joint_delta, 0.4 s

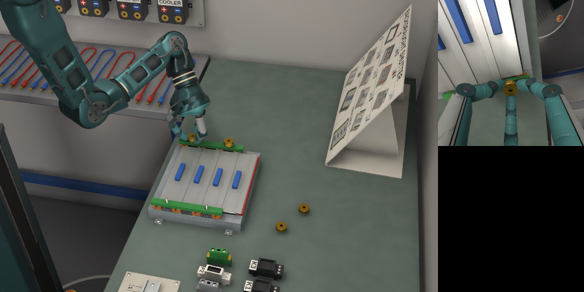R joints -38 7 95 -41 -108 -87, 377 148 68, 0 0 -100, -41 91 0, 20, tips 0 -20 151, 16 9 152, -13 8 150. Torso joints 829. Base. Camera 310 -994 1022, 9 75 -66, 99 -15 -4

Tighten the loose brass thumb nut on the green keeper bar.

R502500502499493501507t500494500i505503500m495503500 B500500500
